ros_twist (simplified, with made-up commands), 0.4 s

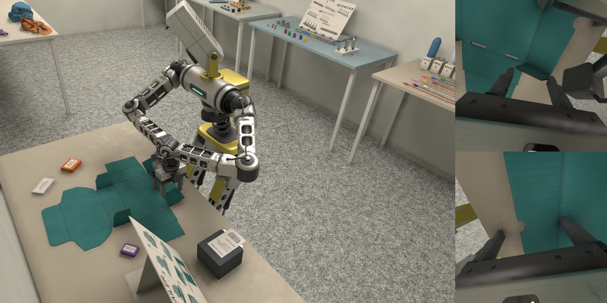R 329 84 15, 0 0 -100, 100 -2 0, 110. L 385 208 83, -1 0 -100, -100 1 1, 66. Base. Camera 925 1091 1030, -55 -59 -58, -76 64 7

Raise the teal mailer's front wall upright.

right_twist: {linear: {x: 0.000, y: 0.000, z: 0.000}, angular: {x: 0.00, y: 0.00, z: 0.00}}
right_gripper: {position: 0.110}
left_twist: {linear: {x: 0.056, y: 0.002, z: 0.003}, angular: {x: -0.01, y: -0.01, z: 0.00}}
left_gripper: {position: 0.041}
cmd_vel: {linear: {x: 0.000, y: 0.000}, angular: {z: 0.000}}
